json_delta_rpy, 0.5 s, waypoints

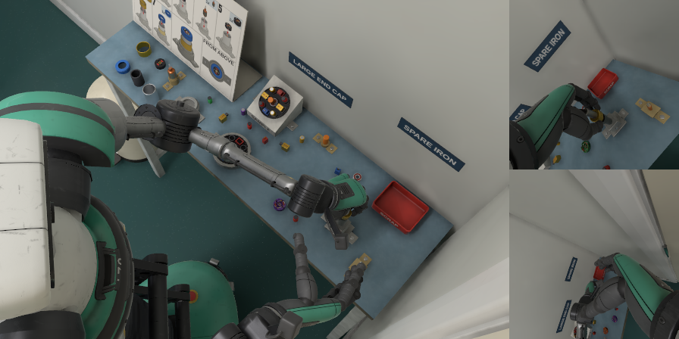R 435 -10 378, 34 92 -22, 80 -40 -44, 96, tips 15 -12 123, 21 106 124, 4 106 125, -13 107 122, -28 104 102. L 528 148 110, 1 0 -100, -93 -36 -1, 19, tips 15 -29 124, 24 -62 125, 6 -62 125, -10 -42 56, -22 -41 51. Base. Camera 320 -202 1166, 2 41 -91, 99 -11 -3

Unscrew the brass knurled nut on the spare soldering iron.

{"right": {"position": {"x": 0.4, "y": -0.3, "z": -0.2}}, "left": {"position": {"x": 0.1, "y": -0.3, "z": -0.1}, "rotation": {"roll": 0.0, "pitch": 0.3, "yaw": -2.2}, "grip": 0.22, "thumb": {"thumb_x": 0.0, "thumb_y": 1.5, "thumb_z": 0.1}, "index": {"index_x": 0.2, "index_y": -1.8, "index_z": 0.1}, "middle": {"middle_x": 0.0, "middle_y": -1.7, "middle_z": 0.0}, "ring": {"ring_x": -0.1, "ring_y": -0.2, "ring_z": -0.2}, "little": {"little_x": 0.4, "little_y": 0.0, "little_z": -0.1}}, "base": {"forward": 0.1, "left": 0.0, "turn_left": 0.0}}
